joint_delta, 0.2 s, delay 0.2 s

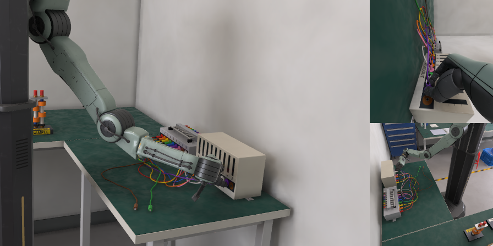R joints 78 38 45 69 -98 -157, 424 -533 54, 78 -22 -58, 41 89 21, 1, tips 21 42 148, 21 71 151, 8 54 76, -13 52 67. Torso joints 639. Base. Camera -918 -1265 663, 80 54 -26, 58 -81 8

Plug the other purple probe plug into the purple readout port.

R523437653513466585505t500496499i499506499m500500502r500499502
